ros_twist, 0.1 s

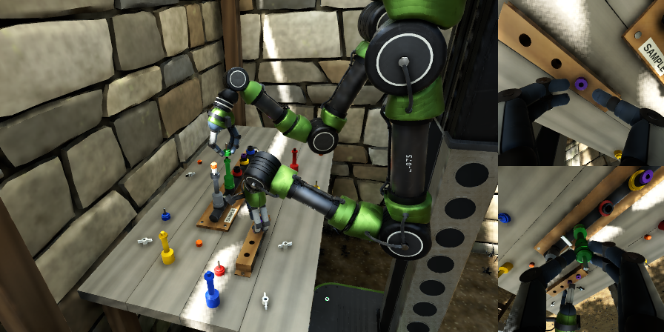R 535 -54 996, -3 -4 -100, -58 -81 5, 17, tips 0 -15 144, 12 19 146, -12 20 146. L 385 131 857, 0 0 -100, 56 -83 0, 30, tips 0 24 130, 12 -23 131, -12 -23 131. Base. Camera 176 835 1476, 26 -83 -50, -96 -27 -5

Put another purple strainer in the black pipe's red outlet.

right_twist: {linear: {x: -0.001, y: -0.015, z: -0.008}, angular: {x: 0.00, y: 0.00, z: 0.00}}
right_gripper: {position: 0.003}
right_thumb: {thumb_x: 0.000, thumb_y: 0.000, thumb_z: 0.000}
right_index: {index_x: 0.000, index_y: 0.000, index_z: 0.000}
right_middle: {middle_x: 0.000, middle_y: 0.000, middle_z: 0.000}
left_twist: {linear: {x: -0.003, y: -0.014, z: 0.000}, angular: {x: 0.00, y: 0.00, z: 0.00}}
left_gripper: {position: 0.030}
left_thumb: {thumb_x: 0.000, thumb_y: 0.000, thumb_z: 0.000}
left_index: {index_x: 0.000, index_y: 0.000, index_z: 0.000}
left_middle: {middle_x: 0.000, middle_y: 0.000, middle_z: 0.000}
cmd_vel: {linear: {x: 0.000, y: 0.000}, angular: {z: 0.00}}
